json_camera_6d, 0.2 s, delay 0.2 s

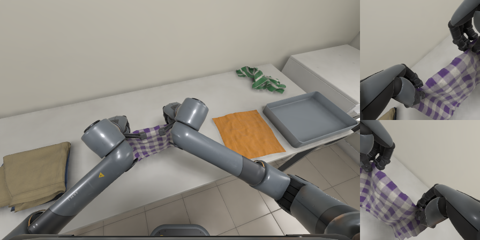R -34 17 627, -4 56 83, -43 -76 49, 0, tips 17 43 121, 25 59 125, 6 60 124, -13 54 121. L -202 61 591, -4 56 83, 27 81 -53, 0, tips 17 -42 122, 24 -58 125, 6 -58 124, -13 -52 121. Base. Head 0 52. Camera 1503, 0 -62 -78
{"right": {"position": [-0.034, 0.017, 0.627], "rotation": [-0.903, 0.336, -0.268, -0.428, -0.759, 0.491], "gripper": 0.000, "thumb": [0.017, 0.043, 0.121], "index": [0.025, 0.059, 0.125], "middle": [0.006, 0.060, 0.124], "ring": [-0.013, 0.054, 0.121]}, "left": {"position": [-0.202, 0.061, 0.591], "rotation": [0.963, -0.199, 0.183, 0.267, 0.806, -0.529], "gripper": 0.000, "thumb": [0.017, -0.042, 0.122], "index": [0.024, -0.058, 0.125], "middle": [0.006, -0.058, 0.124], "ring": [-0.013, -0.052, 0.121]}, "base": [0.000, 0.000, 0.000], "head": [-0.001, 0.902]}

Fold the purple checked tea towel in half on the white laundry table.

{"right": {"position": [-0.039, 0.019, 0.646], "rotation": [-0.906, 0.333, -0.260, -0.422, -0.745, 0.517], "gripper": 0.000, "thumb": [0.020, 0.064, 0.111], "index": [0.024, 0.042, 0.118], "middle": [0.006, 0.053, 0.121], "ring": [-0.013, 0.055, 0.121]}, "left": {"position": [-0.207, 0.062, 0.610], "rotation": [0.963, -0.199, 0.181, 0.267, 0.790, -0.552], "gripper": 0.000, "thumb": [0.020, -0.065, 0.111], "index": [0.024, -0.042, 0.118], "middle": [0.006, -0.049, 0.120], "ring": [-0.013, -0.053, 0.121]}, "base": [0.000, 0.000, 0.000], "head": [-0.003, 0.902]}
